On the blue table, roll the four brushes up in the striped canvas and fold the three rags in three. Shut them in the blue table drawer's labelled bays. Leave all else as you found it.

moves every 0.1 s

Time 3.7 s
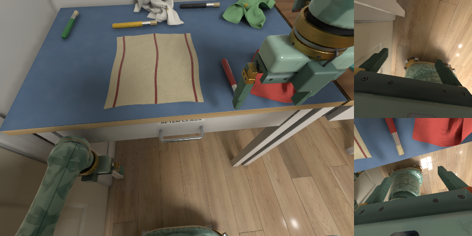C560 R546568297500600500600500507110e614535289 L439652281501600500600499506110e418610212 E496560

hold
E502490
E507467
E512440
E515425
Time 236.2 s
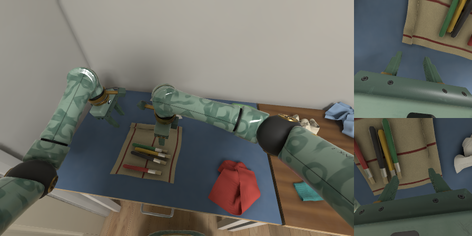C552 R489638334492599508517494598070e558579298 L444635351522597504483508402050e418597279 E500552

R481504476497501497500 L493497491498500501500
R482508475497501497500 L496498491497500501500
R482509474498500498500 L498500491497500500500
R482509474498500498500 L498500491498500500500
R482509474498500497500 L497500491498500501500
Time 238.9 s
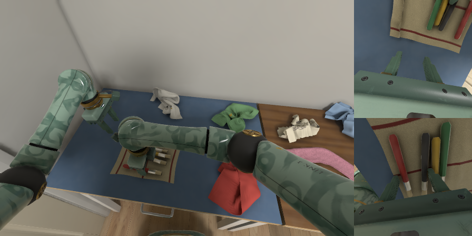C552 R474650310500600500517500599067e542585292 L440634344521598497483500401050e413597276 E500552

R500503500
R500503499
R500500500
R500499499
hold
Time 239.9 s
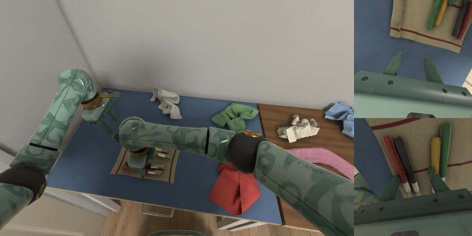C552 R473651310500600500517500599062e542585291 L440634344521598497483500401050e413597276 E500552

R497502497500501500496
R497502497
R497502497
hold
R499500499
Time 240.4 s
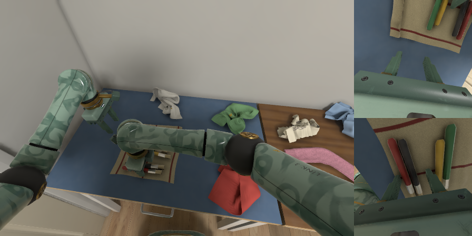C552 R472652309500600500518500598058e540586291 L440634344521598497483500401050e413597276 E500552

hold
R500500499
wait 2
R500501500
R500502500
R500502499
R500502499
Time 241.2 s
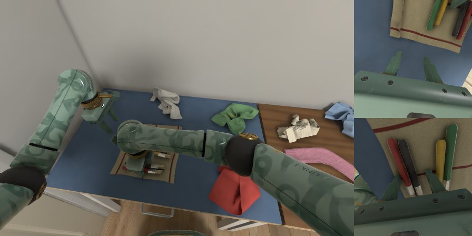C552 R472653309500600500518500598058e540586290 L440634344521598497483500401050e413597276 E500552

R500502499
R500502500
R500502500
R500500500
hold
hold
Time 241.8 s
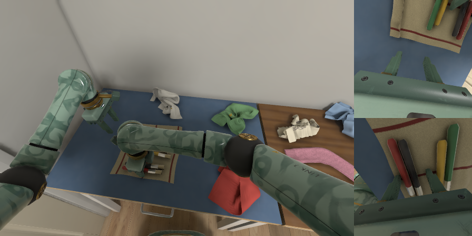C552 R472653309500600500518500598058e540586290 L440634344521598497483500401050e413597276 E500552

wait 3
R500499500501499499497
hold
R500499500501499500497
hold
R501500500500500500497
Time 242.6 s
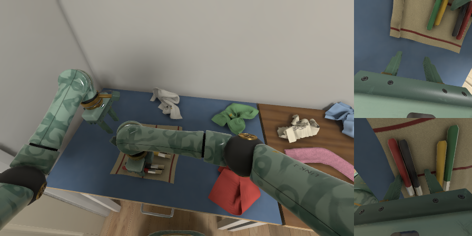C552 R472653309500600501516499599052e540586290 L440634344521598497483500401050e413597276 E500552

hold
R500499499500500500497
hold
R500500500500500500497
R500500500
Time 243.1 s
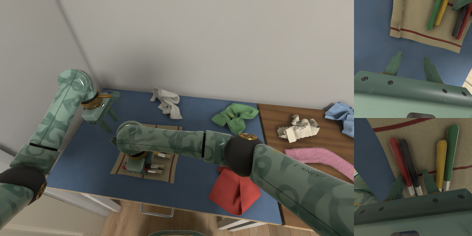C552 R472653309500600501516499599043e540586290 L440634344521598497483500401050e413597276 E500552

R500500499500500500497
hold
R500499500500500500497
R500499500
R500500500500500500497
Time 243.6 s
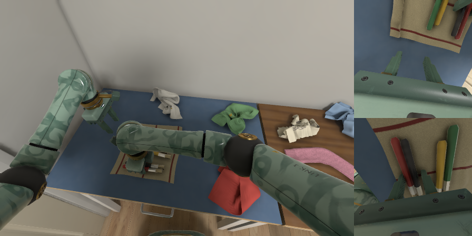C552 R472653309500600501516499599037e540586290 L440634344521598497483500401050e413597276 E500552

hold
R500499499500500500497
hold
R500500500500500500497
hold
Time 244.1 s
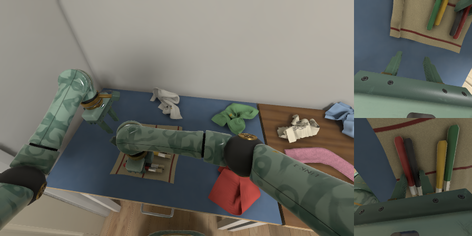C552 R472653309500600500516499599029e540586290 L440634344521598497483500401050e413597276 E500552

R501500500500500500497
hold
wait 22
R500497500
R500494500
R500490500500501500500
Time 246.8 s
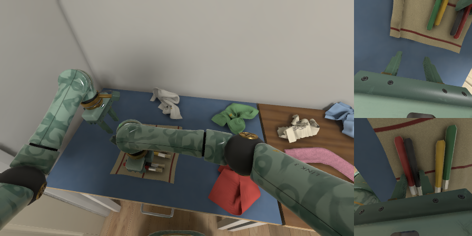C552 R472652309500600500517500599029e540585290 L440634344521598497483500401050e413597276 E500552

R501487500
R501487503500501500500
R502490506500502501500
R503493509500502500500
R503495510500503500500
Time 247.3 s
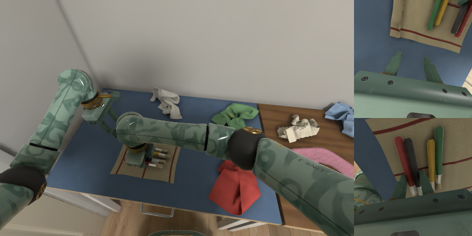C552 R473647312500600500519500598029e541583293 L440634344521598497483500401050e413597276 E500552

R502496509500503500500
R502497507500502500500
R501498504500501500500
hold
R500500499
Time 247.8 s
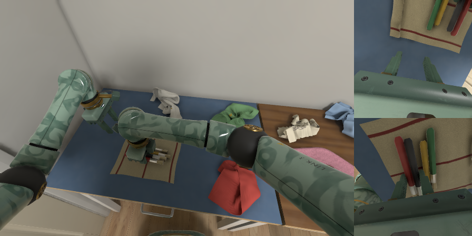C552 R473646315500600500523500597029e541582293 L440634344521598497483500401050e413597276 E500552

hold
hold
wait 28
R501499502
R501500505
R502500508
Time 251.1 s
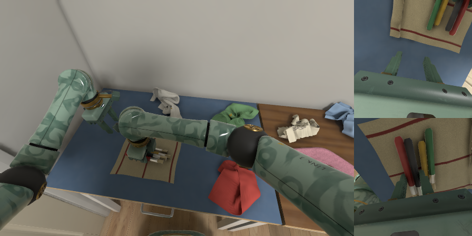C552 R474646316500600500522500597029e541582293 L440634344521598497483500401050e413597276 E500552

R502500510
R502500511
R502500510500501500500
R502500510
R502500510
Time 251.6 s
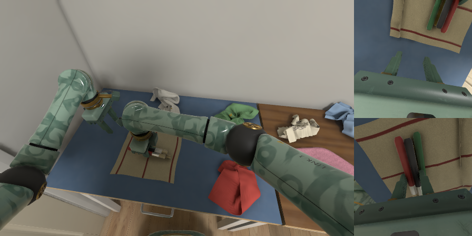C552 R475646322500600500523500597029e540581294 L440634344521598497483500401050e413597276 E500552

R502501510
R502502508
R501504505
R500504502
hold
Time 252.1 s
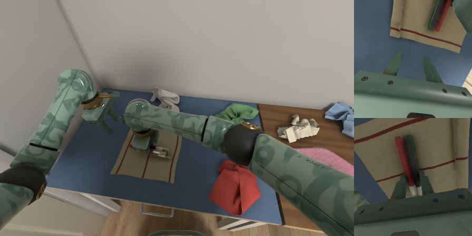C552 R476648325500600500523500597029e539580294 L440634344521598497483500401050e413597276 E500552

hold
hold
R501500499
R500501499
R500502500
hold
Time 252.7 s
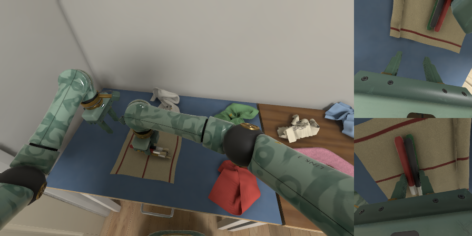C552 R476649325500600500523500597029e539581293 L440634344521598497483500401050e413597276 E500552

R500501499
R500501499
R500502499
hold
R500501499
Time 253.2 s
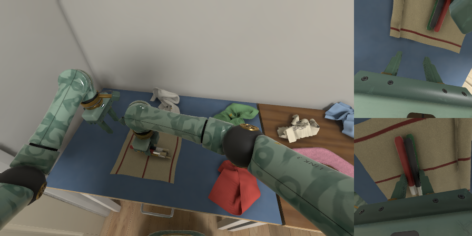C552 R476650325500600500523500597029e539581293 L440634344521598497483500401050e413597276 E500552

R500500500
hold
hold
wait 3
R500499499500500501507
hold
